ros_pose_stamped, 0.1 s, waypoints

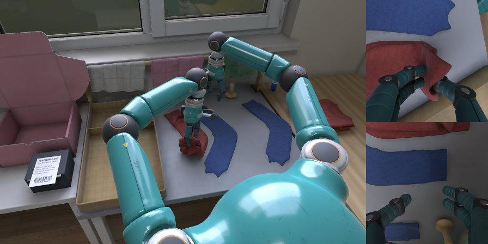R 631 -280 101, 0 -2 -100, 100 3 0, 51, tips 0 -34 145, 12 33 147, -12 33 147. L 470 -58 71, -14 17 -98, -60 77 22, 0, tips 0 9 146, 12 -8 146, -12 -9 146. Base. Camera -66 301 721, 64 -39 -65, -52 -85 0
right_pose: {position: {x: 0.6309, y: -0.2804, z: 0.1012}, orientation: {x: 0.696, y: 0.718, z: -0.005, w: 0.006}}
right_gripper: {position: 0.0506}
right_thumb: {thumb_x: 0.0000, thumb_y: -0.0344, thumb_z: 0.1455}
right_index: {index_x: 0.0115, index_y: 0.0332, index_z: 0.1469}
right_middle: {middle_x: -0.0115, middle_y: 0.0333, middle_z: 0.1467}
left_pose: {position: {x: 0.4700, y: -0.0577, z: 0.0714}, orientation: {x: 0.325, y: -0.939, z: -0.104, w: 0.038}}
left_gripper: {position: 0.0000}
left_thumb: {thumb_x: 0.0000, thumb_y: 0.0086, thumb_z: 0.1464}
left_index: {index_x: 0.0115, index_y: -0.0081, index_z: 0.1463}
left_middle: {middle_x: -0.0115, middle_y: -0.0086, middle_z: 0.1463}
base: {forward: 0.0000, left: 0.0000, turn_left: 0.000}

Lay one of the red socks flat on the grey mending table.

right_pose: {position: {x: 0.6318, y: -0.2794, z: 0.1007}, orientation: {x: 0.697, y: 0.717, z: -0.003, w: 0.000}}
right_gripper: {position: 0.0512}
right_thumb: {thumb_x: 0.0000, thumb_y: -0.0347, thumb_z: 0.1455}
right_index: {index_x: 0.0115, index_y: 0.0336, index_z: 0.1469}
right_middle: {middle_x: -0.0115, middle_y: 0.0336, middle_z: 0.1468}
left_pose: {position: {x: 0.4810, y: -0.0690, z: 0.0671}, orientation: {x: 0.325, y: -0.940, z: -0.097, w: 0.038}}
left_thumb: {thumb_x: 0.0000, thumb_y: -0.0255, thumb_z: 0.1228}
left_index: {index_x: 0.0115, index_y: 0.0166, index_z: 0.1327}
left_middle: {middle_x: -0.0115, middle_y: 0.0168, middle_z: 0.1319}
base: {forward: 0.0002, left: -0.0004, turn_left: 0.000}
